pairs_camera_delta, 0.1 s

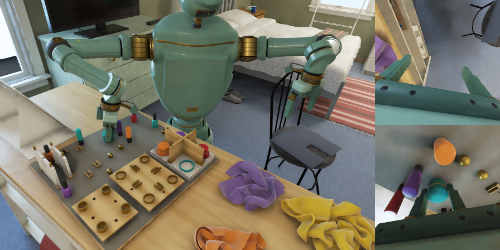R -306 38 946, -24 82 52, 27 57 -77, 41. L 408 -52 898, -5 81 58, 88 -24 41, 110. Camera 634, 5 -81 -58

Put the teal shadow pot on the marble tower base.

R: position x=+7 y=-25 z=-22 rotation rx=+0.0 ry=+0.1 rz=+0.0 grip=-40 | L: position x=+0 y=+0 z=+0 rotation rx=-0.1 ry=-0.1 rz=+0.0
